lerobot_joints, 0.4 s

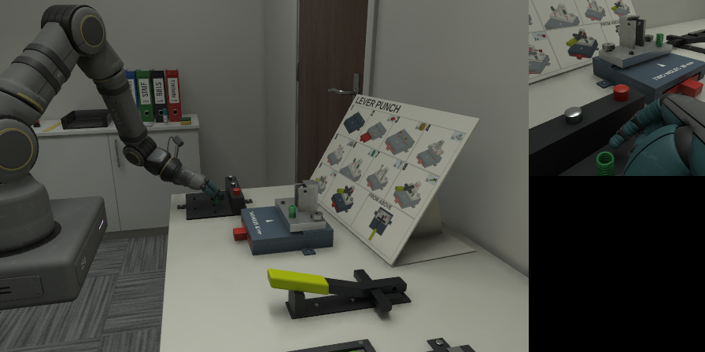R joints -53 40 4 116 91 -55 29, 425 276 30, 62 35 -71, 49 -87 0, 20, tips 13 17 105, 13 62 106, 5 37 62. Torso joints 502. Base. Camera 365 -678 385, 18 93 -31, 98 -20 -1
{"j1.pos": -53.4, "j2.pos": 39.8, "j3.pos": 4.4, "j4.pos": 115.8, "j5.pos": 90.8, "j6.pos": -55.2, "j7.pos": 29.1, "grip.pos": 25, "thumb_x.pos": 12.6, "thumb_y.pos": 16.5, "thumb_z.pos": 104.6, "index_x.pos": 12.8, "index_y.pos": 61.9, "index_z.pos": 105.6, "middle_x.pos": 5.1, "middle_y.pos": 37.0, "middle_z.pos": 62.0, "t1.pos": 501.9, "forward.pos": 0.0, "left.pos": 0.0, "turn_left.pos": 0.0}

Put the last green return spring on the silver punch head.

{"j1.pos": -53.3, "j2.pos": 39.9, "j3.pos": 4.4, "j4.pos": 115.8, "j5.pos": 90.5, "j6.pos": -55.1, "j7.pos": 29.2, "grip.pos": 14, "thumb_x.pos": 12.6, "thumb_y.pos": 22.5, "thumb_z.pos": 104.6, "index_x.pos": 12.8, "index_y.pos": 55.9, "index_z.pos": 105.7, "middle_x.pos": 5.1, "middle_y.pos": 37.1, "middle_z.pos": 62.2, "t1.pos": 502.0, "forward.pos": 0.0, "left.pos": 0.0, "turn_left.pos": 0.0}
